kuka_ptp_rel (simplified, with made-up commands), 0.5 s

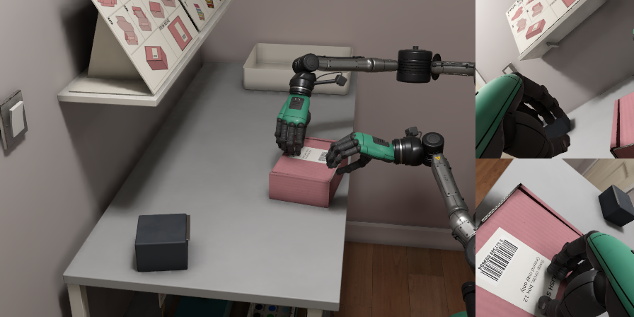R joints 96 24 -72 58 104 -74 -51, 648 -64 890, 1 0 -100, 16 99 0, 29, tips 15 25 124, 21 69 125, 4 69 125, -12 70 121, -27 72 109. L joints 51 47 -56 138 -22 -82 71, 541 124 942, 74 7 -67, -67 -6 -74, 20, tips 15 -29 125, 21 -64 125, 5 -64 125, -13 -64 121, -28 -67 109. Torso joints 163. Base. Camera 498 1596 1706, 17 -88 -45, -98 -18 -2

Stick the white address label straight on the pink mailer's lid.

R: PTP_REL {A1 1.96, A2 -0.04, A3 1.08, A4 0.21, A5 0.03, A6 -2.20, A7 1.44}
R: GRIP(30.7)
R: SET_thumb({thumb_x -0.1, thumb_y -1.0, thumb_z -0.4})
R: SET_middle({middle_x -1.0, middle_y 1.5, middle_z 0.3})
L: PTP_REL {A1 -0.05, A2 0.04, A3 -0.03, A4 0.08, A5 -0.07, A6 -0.04, A7 0.03}
L: GRIP(20.7)
